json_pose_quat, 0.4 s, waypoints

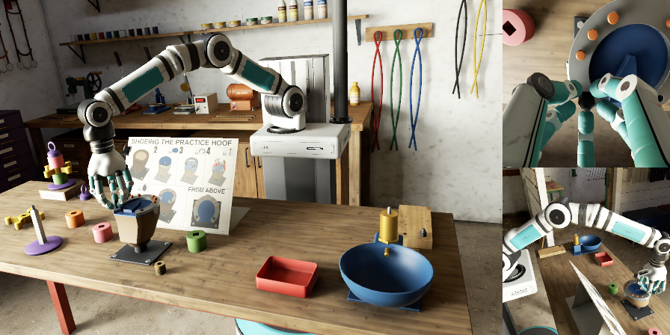R 653 -329 167, -1 1 -100, 77 64 0, 24, tips 0 -20 146, 19 -6 147, 12 16 146, -12 16 147, -19 -6 147. Base. Camera 1463 436 596, -87 -37 -33, -36 93 -9
{"arm": {"position": [0.653, -0.329, 0.167], "rotation": [0.004, -0.427, -0.904, -0.003], "gripper": 0.024, "thumb": [0.000, -0.020, 0.146], "index": [0.019, -0.006, 0.147], "middle": [0.012, 0.016, 0.146], "ring": [-0.012, 0.016, 0.147], "little": [-0.019, -0.006, 0.147]}, "base": [0.000, 0.000, 0.000]}

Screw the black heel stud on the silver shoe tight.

{"arm": {"rotation": [0.003, -0.015, -1.000, -0.002], "index": [0.020, -0.007, 0.147], "middle": [0.013, 0.017, 0.146]}}
